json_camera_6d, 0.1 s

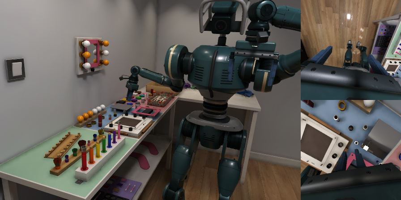R -153 -5 1565, -25 95 18, -41 -28 87, 25. L 322 -66 726, -5 96 27, -88 -18 44, 110. Base. Camera 556, 5 -96 -27
{"right": {"position": [-0.153, -0.005, 1.565], "rotation": [-0.875, -0.145, -0.462, -0.413, -0.277, 0.868], "gripper": 0.025}, "left": {"position": [0.322, -0.066, 0.726], "rotation": [-0.475, 0.217, -0.853, -0.878, -0.176, 0.445], "gripper": 0.110}, "base": [0.000, 0.000, 0.000]}

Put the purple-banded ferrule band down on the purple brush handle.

{"right": {"position": [-0.139, -0.014, 1.604], "rotation": [-0.927, -0.198, -0.319, -0.257, -0.286, 0.923], "gripper": 0.025}, "left": {"position": [0.322, -0.066, 0.726], "rotation": [-0.475, 0.217, -0.853, -0.878, -0.176, 0.445], "gripper": 0.110}, "base": [0.000, 0.000, 0.000]}
